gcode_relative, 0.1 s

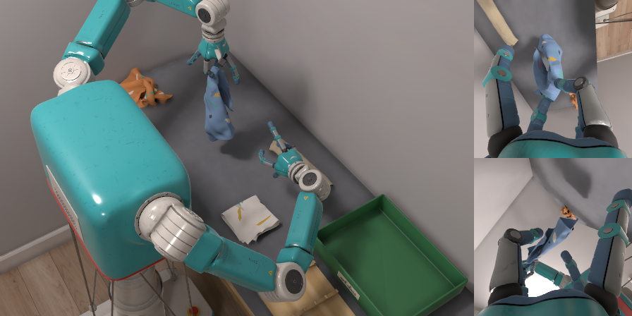R 476 -40 177, 4 97 -25, -100 4 0, 44, tips 0 -29 123, 95 0 110, 0 28 123, -92 0 112. L 411 167 350, 0 -1 -100, -89 -45 0, 0, tips 0 11 121, 75 0 121, 0 1 123, -83 0 119. Base. Camera -270 -937 1484, 37 53 -76, 83 -55 2

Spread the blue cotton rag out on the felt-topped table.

T1 G91 G1 X0.0 Y0.0 Z0.0 A0.0 B0.0 C0.0 S44.1
